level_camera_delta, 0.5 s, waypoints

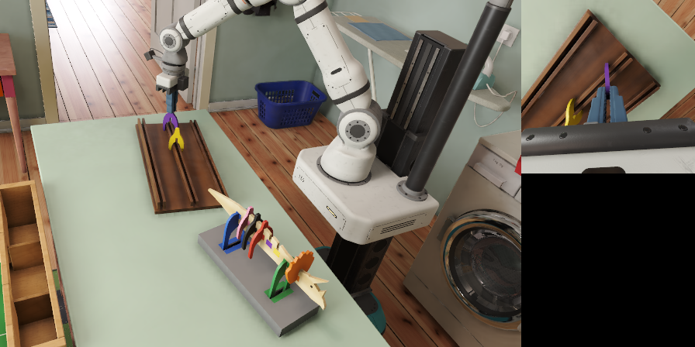R -168 669 1216, 0 100 0, 38 0 93, 5. Camera 770, 10 58 81, 99 -16 0

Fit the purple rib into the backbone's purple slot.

R505451491500499500495
